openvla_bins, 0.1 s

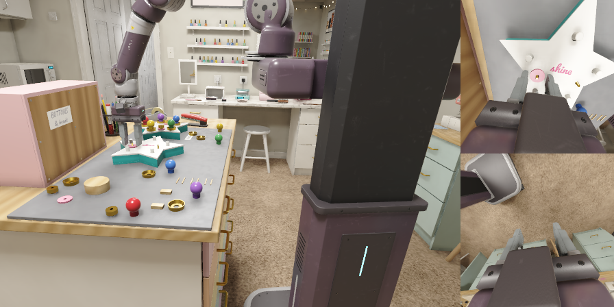R 506 -191 1047, -2 94 34, 13 -34 93, 63. L -337 -41 912, -2 94 35, 100 5 -7, 37. Base. Camera 348, 2 -94 -35

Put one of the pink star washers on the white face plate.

128 128 128 128 128 128 171 126 131 112 128 128 128 101 128 128 128
